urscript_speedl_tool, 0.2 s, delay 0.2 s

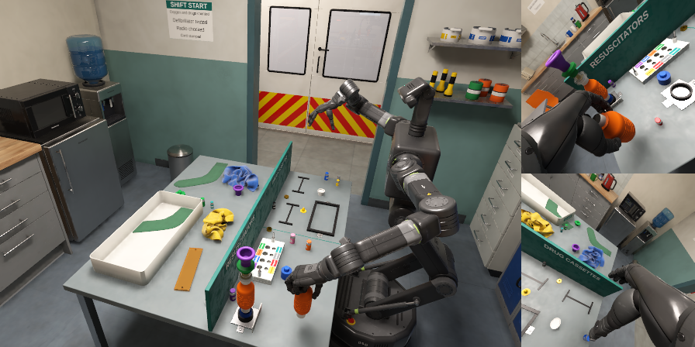R 321 617 1551, 0 100 0, -94 0 35, 96, tips 15 -12 123, 21 106 124, 4 106 125, -13 107 122, -28 104 102. L 157 834 707, -1 100 0, 92 0 -38, 48, tips 15 -14 125, 24 -78 126, 6 -77 126, -10 -41 59, -21 -41 53. Base. Camera 1009, 1 50 86, 100 -3 0

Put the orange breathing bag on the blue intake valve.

speedl(in_tool([0.001, 0.002, 0.001, 0.00, 0.00, 0.00]), a=5) # right
rq_move(0) # right
set_thumb([0.000, 0.000, 0.000]) # right
set_index([0.000, 0.000, 0.000]) # right
set_middle([0.000, 0.000, 0.000]) # right
set_ring([0.000, 0.000, 0.000]) # right
set_little([0.000, 0.000, 0.000]) # right
speedl(in_tool([0.159, -0.110, -0.021, -0.01, -0.01, 0.37]), a=5) # left
rq_move(167) # left
set_thumb([-0.005, 0.012, 0.002]) # left
set_index([0.000, 0.000, 0.000]) # left
set_middle([0.000, 0.000, 0.000]) # left
set_ring([0.000, 0.000, 0.000]) # left
set_little([0.000, 0.000, 0.000]) # left
set_base([0.000, 0.000, 0.00])
